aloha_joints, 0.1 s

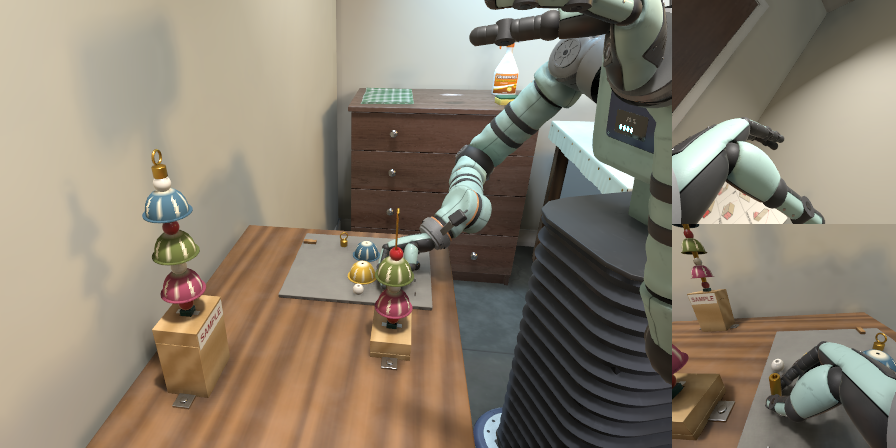R joints 32 32 -54 110 7 -74 148, 496 -42 25, 42 64 -65, 84 -55 0, 1, tips 13 29 104, 13 49 105, 5 37 61. L joints 44 18 18 131 19 -81 105, 546 315 475, 94 -35 1, -33 -88 -34, 81, tips 13 10 103, 18 -89 104, 3 -90 105. Torso joints 234. Base. Camera 690 601 483, -13 -88 -45, -99 16 -1
[0.763, 0.317, 0.311, 2.294, 0.339, -1.412, 1.830, 1.00, 0.013, 0.010, 0.103, 0.018, -0.089, 0.104, 0.003, -0.090, 0.105, 0.552, 0.552, -0.950, 1.915, 0.114, -1.284, 2.580, 0.01, 0.013, 0.029, 0.104, 0.013, 0.049, 0.105, 0.005, 0.037, 0.061, 0.234, 0.000, 0.000, 0.000]

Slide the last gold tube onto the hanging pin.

[0.763, 0.317, 0.311, 2.294, 0.338, -1.411, 1.830, 1.00, 0.013, 0.010, 0.103, 0.018, -0.089, 0.104, 0.003, -0.089, 0.105, 0.557, 0.551, -0.929, 1.949, 0.152, -1.324, 2.562, 0.00, 0.014, 0.036, 0.102, 0.014, 0.044, 0.104, 0.005, 0.037, 0.058, 0.234, 0.000, 0.000, 0.000]
